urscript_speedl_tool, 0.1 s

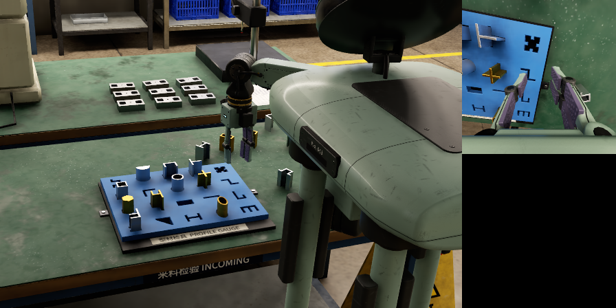R 49 769 1563, 0 100 -1, 87 1 49, 44. Base. Camera 851, 2 44 90, 100 -4 0

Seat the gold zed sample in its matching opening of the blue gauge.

speedl(in_tool([-0.011, 0.264, -0.001, 0.00, 0.00, 0.00]), a=5)
rq_move(161)
set_base([0.000, 0.000, 0.00])
